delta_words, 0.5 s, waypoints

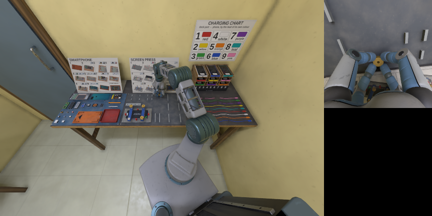R -23 697 703, 0 100 0, -60 0 80, 21, tips 0 -20 157, 21 0 157, 0 20 157, -19 0 157. Base. Head -27 52. Camera 716, 0 79 62, 100 0 0

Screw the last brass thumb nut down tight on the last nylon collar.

R left 20 up 50 near 20 ccw 14 close 15t500510494i486500492m500484492r514500493 B500500500
